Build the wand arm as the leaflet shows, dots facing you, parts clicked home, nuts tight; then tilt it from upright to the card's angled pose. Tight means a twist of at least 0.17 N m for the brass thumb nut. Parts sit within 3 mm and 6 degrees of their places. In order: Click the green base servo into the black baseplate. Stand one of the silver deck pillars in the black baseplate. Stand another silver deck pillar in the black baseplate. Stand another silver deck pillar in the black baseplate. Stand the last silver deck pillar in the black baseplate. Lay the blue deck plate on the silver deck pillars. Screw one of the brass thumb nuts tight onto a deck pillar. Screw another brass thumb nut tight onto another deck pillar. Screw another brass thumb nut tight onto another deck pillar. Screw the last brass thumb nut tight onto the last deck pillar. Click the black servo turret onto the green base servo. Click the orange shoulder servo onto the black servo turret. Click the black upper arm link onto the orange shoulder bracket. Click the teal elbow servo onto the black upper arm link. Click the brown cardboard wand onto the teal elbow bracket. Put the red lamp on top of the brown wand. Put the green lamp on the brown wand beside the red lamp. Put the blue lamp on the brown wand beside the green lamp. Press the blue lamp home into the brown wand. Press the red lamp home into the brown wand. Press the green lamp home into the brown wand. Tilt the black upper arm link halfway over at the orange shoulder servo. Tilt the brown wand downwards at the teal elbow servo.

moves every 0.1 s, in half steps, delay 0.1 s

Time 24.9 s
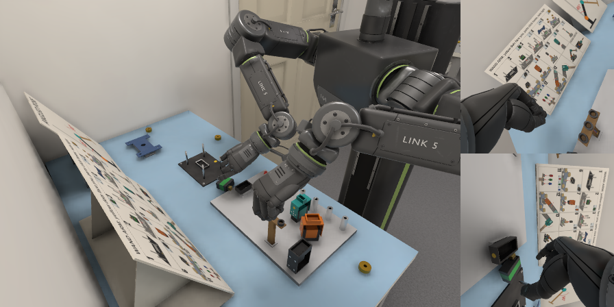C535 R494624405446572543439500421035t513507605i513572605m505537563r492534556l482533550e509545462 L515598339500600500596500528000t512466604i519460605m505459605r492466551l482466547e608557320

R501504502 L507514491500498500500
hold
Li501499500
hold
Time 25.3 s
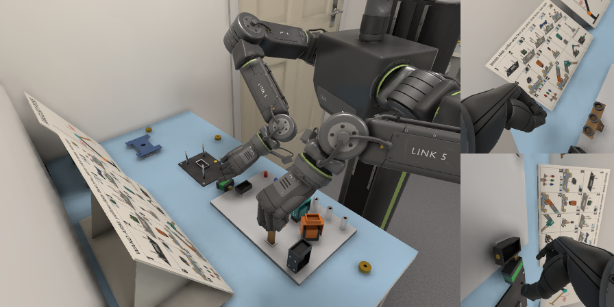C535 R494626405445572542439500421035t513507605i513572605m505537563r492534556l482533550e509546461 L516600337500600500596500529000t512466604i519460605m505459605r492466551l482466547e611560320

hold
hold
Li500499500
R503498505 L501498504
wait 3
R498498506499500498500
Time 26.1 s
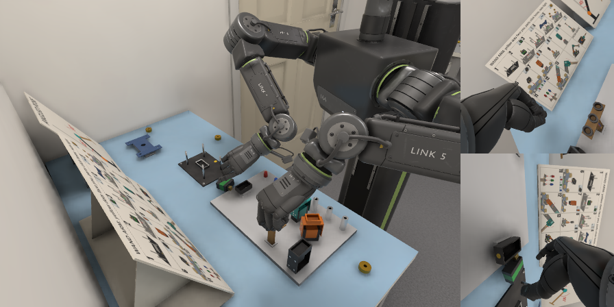C535 R494625406445572542439500421035t513507605i513572605m505537563r492534556l482533550e509546461 L516600337500600500596500529000t512466604i520460605m505459605r492466551l482466547e611560320

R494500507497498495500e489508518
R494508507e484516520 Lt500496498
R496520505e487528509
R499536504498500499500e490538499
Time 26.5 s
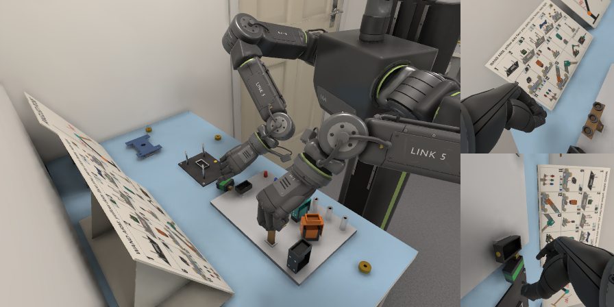C535 R493626406447574541440501420035t513507605i513572605m505537563r492534556l482533550e508547463 L516600337500600500596500529000t512466604i520460605m505459605r492466551l482466547e611560320

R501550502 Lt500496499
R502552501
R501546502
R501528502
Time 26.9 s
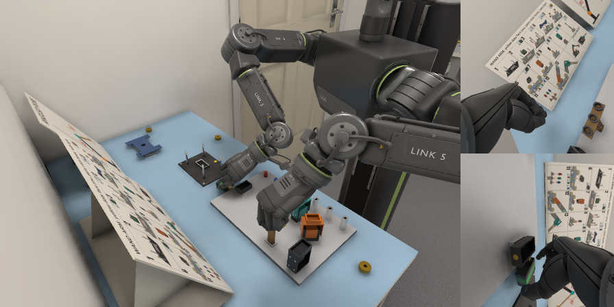C535 R493634406447574541439500420035t513507605i513572605m505537563r492534556l482533550e506553463 L516600337500600500596500529000t512466604i520460605m505459605r492466551l482466547e611560320

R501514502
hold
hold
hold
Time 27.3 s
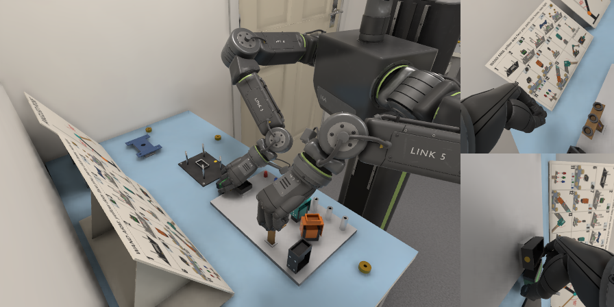C535 R493637406447574541440500420035t513507605i513572605m505537563r492534556l482533550e506556462 L516600337500600500596500529000t512466604i520460605m505459605r492466551l482466547e611560320

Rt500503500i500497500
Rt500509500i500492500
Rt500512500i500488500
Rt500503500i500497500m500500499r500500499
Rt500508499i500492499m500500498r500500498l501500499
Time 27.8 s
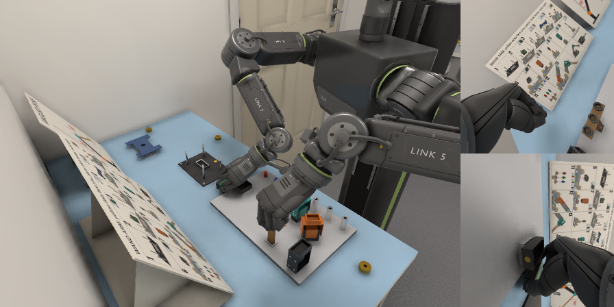C535 R493637406447574541440500420024t513515605i513564606m505537563r492534556l482533550e506556462 L516600337500600500596500529000t512466604i520460605m505459605r492466551l482466547e611560320

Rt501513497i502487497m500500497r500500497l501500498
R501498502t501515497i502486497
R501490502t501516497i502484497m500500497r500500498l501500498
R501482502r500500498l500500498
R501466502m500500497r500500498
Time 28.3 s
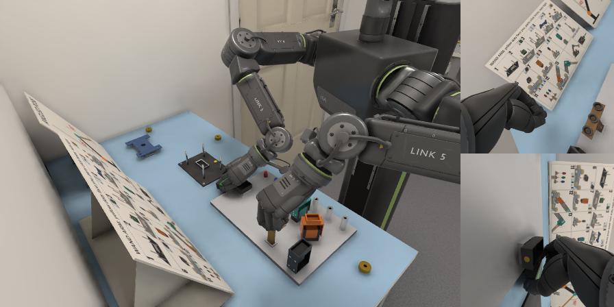C535 R493636406447574541440500420022t513516604i513563605m505537559r492534553l483533547e506556462 L516600337500600500596500529000t512466604i520460605m505459605r492466551l482466547e611560320

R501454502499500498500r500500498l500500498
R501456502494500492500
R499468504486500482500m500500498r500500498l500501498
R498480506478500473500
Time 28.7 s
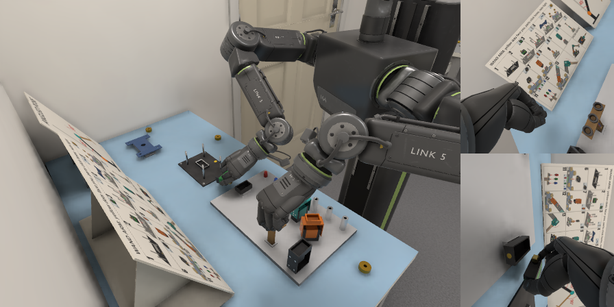C535 R493630406448576539440500420022t513516605i513563605m505537557r492533550l482533545e506552464 L516600337500600500596500529000t512466604i520460605m505459605r492466551l482466547e611560320

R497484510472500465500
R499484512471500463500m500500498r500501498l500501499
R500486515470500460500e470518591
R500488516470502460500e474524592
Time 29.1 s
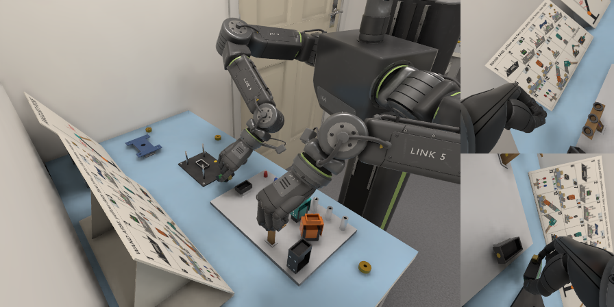C535 R493628407464589528440500420022t513516605i513563605m505537554r492534548l482534544e502551475 L516600337500600500596500529000t512466604i520460605m505459605r492466551l482466547e611560320

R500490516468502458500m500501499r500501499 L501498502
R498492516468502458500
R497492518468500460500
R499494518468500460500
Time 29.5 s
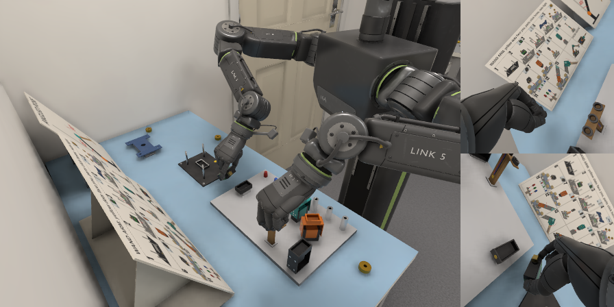C535 R494627409486598512439501421022t513516605i513563605m505538553r492535547l482535543e498555490 L516600337500600500596500529000t512466604i520460605m505459605r492466551l482466547e611560320

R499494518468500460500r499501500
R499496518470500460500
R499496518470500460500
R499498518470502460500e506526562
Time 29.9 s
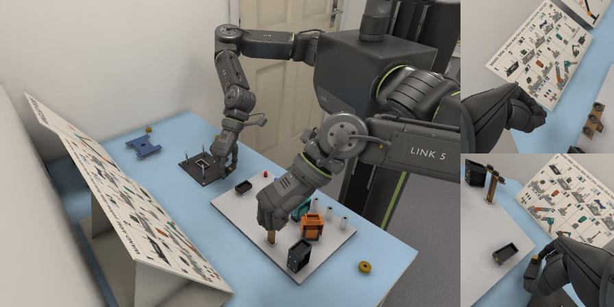C535 R494626411508599494439500421022t513516605i513563605m505538553r491536547l482535543e497560503 L516600337500600500596500529000t512466604i520460605m505459605r492466551l482466547e611560320

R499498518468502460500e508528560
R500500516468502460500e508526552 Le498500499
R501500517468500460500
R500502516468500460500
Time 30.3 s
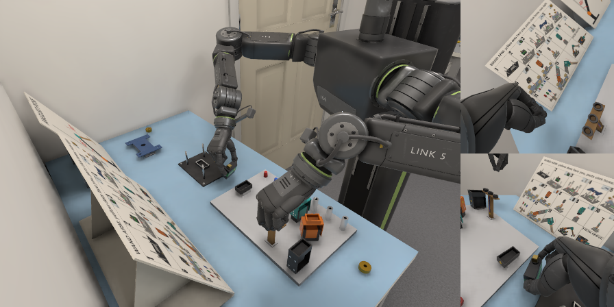C535 R495626413530593477439501421022t513516605i513563605m505538553r491536547l482535543e498564513 L516600337500600500596500529000t512466604i520460605m505459605r492466551l482466547e611560320

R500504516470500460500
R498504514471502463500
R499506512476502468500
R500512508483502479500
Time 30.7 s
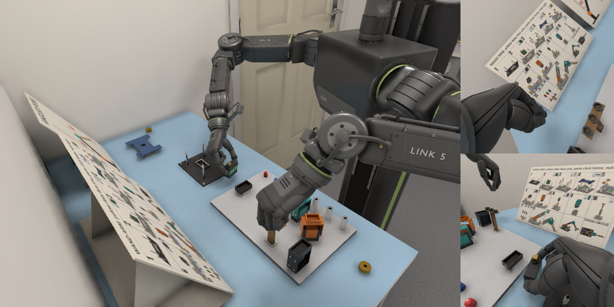C535 R495626415549579463439501421022t513516605i513563605m505538553r491536547l482535543e500571520 L516600337500600500596500529000t512466604i520460605m505459605r492466551l482466547e611560320

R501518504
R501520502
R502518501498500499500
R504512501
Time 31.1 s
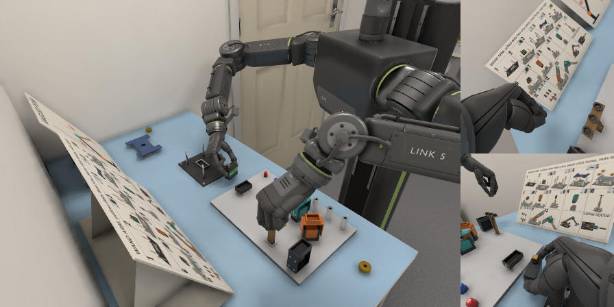C535 R495629415554573458438501421022t513516605i513563605m505538553r491536547l482535543e501578522 L516600337500600500596500529000t512466604i520460605m505459605r492466551l482466547e611560320

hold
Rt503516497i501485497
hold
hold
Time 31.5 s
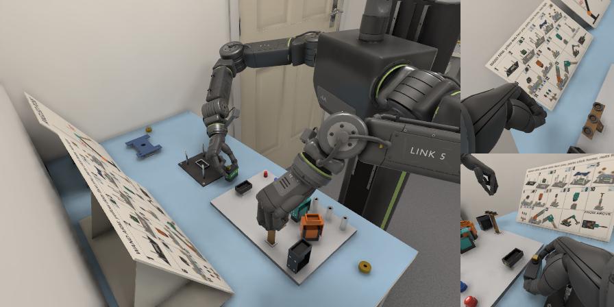C535 R495630415554573458438500421022t513516605i513563605m505538553r491536547l482535543e501579522 L516600337500600500596500529000t512466604i520460605m505459605r492466551l482466547e611560320

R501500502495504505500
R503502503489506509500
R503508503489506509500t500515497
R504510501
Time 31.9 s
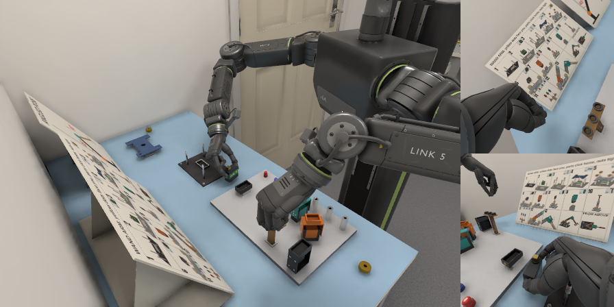C535 R495631415551573455437496422022t514516605i512563605m505538553r491536547l482535543e502579523 L516600337500600500596500529000t512466604i520460605m505459605r492466551l482466547e611560320

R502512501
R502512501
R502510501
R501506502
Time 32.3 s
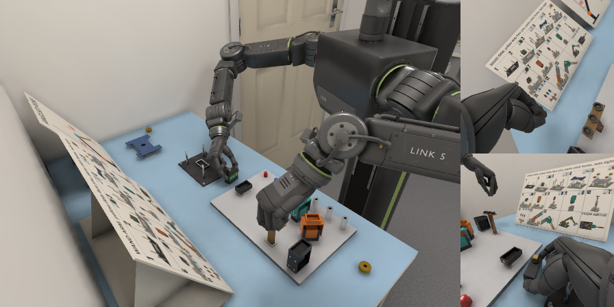C535 R495633415549573453436494423022t514516605i512563605m505538553r491536547l482535543e502580523 L516600337500600500596500529000t512466604i520460605m505459605r492466551l482466547e611560320

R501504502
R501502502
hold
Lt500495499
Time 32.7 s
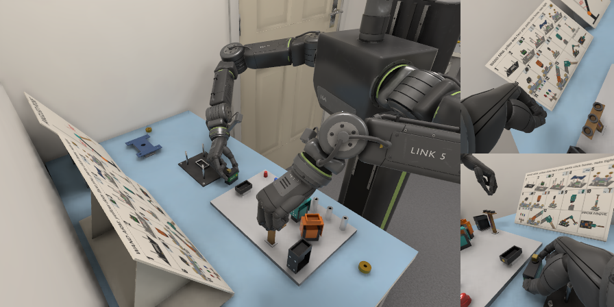C535 R495633415549573453436494423022t515516605i512563605m505538553r491536547l482535543e502580523 L516600337500600500596500529000t512466604i520460605m505459605r492466551l482466547e611560320

Rt498515497
hold
Rt499508499i501492499 L499494512500504500500t500498499i500497501m500499500
Rt501500500i500499500 L494486528500514500500t500506500i502487503m500491501r500500502l501500501
Rt500499500i500501500 L486484556500524500500t500516500i502482501m501484500r500500503l500500501
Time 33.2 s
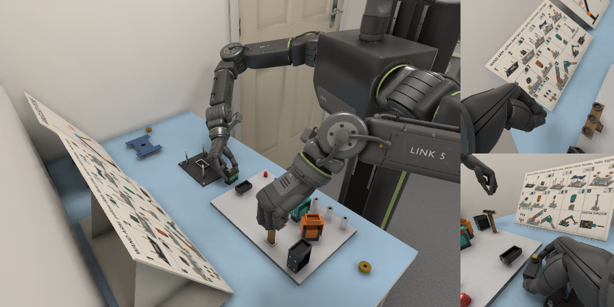C535 R495633415549573453436494423023t514516605i512564605m505538553r491536547l482535543e502580523 L516600338500600500596500528000t512466604i520459605m505458605r492466551l482466547e611560320

Rt500498500i500501500 L480490588500532500500t500519500i501480501m500481500
R501496502t499498500i500502500 L473498611500536500500t500514500i500485499l500500501
R498492506t500497500i500502500 L469508624500540500500i499492499r500500501l500500501
R490482512t499493500i500507500m500499503r500500501l500500501 L470512629500540500500t501501500r500500501l500500501
